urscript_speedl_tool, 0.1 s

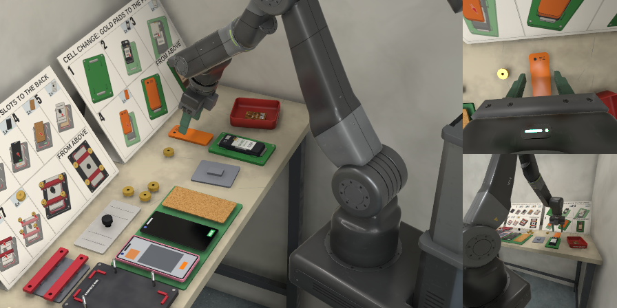R -137 1098 1596, -30 94 14, 43 0 90, 59. Camera 1144, -2 60 80, 100 3 0

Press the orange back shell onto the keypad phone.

speedl(in_tool([0.000, 0.000, 0.000, 0.00, 0.00, 0.00]), a=5)
rq_move(119)
